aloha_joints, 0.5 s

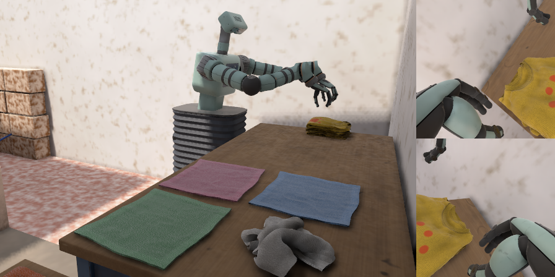R joints 75 39 -47 86 71 -86 66, 644 -88 969, 9 2 -100, 96 25 9, 30, tips 13 18 104, 18 61 105, 3 60 105. L joints 74 46 -49 88 74 -81 63, 645 130 970, 9 -2 -100, -96 25 -9, 30, tips 13 -18 105, 18 -61 106, 3 -61 106. Torso joints 219. Base. Camera 870 -1832 1214, -43 87 -25, 90 44 1
[1.294, 0.806, -0.864, 1.537, 1.286, -1.419, 1.104, 0.37, 0.013, -0.018, 0.105, 0.018, -0.061, 0.106, 0.003, -0.061, 0.106, 1.301, 0.678, -0.825, 1.498, 1.233, -1.503, 1.150, 0.38, 0.013, 0.018, 0.104, 0.018, 0.061, 0.105, 0.003, 0.060, 0.105, 0.219, 0.000, 0.000, 0.000]

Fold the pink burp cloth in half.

[1.265, 0.929, -0.868, 1.753, 1.421, -1.577, 1.291, 0.37, 0.013, -0.017, 0.105, 0.018, -0.060, 0.106, 0.003, -0.061, 0.106, 1.264, 0.792, -0.827, 1.727, 1.380, -1.688, 1.348, 0.38, 0.013, 0.017, 0.104, 0.018, 0.061, 0.105, 0.003, 0.061, 0.105, 0.219, 0.000, 0.000, 0.000]
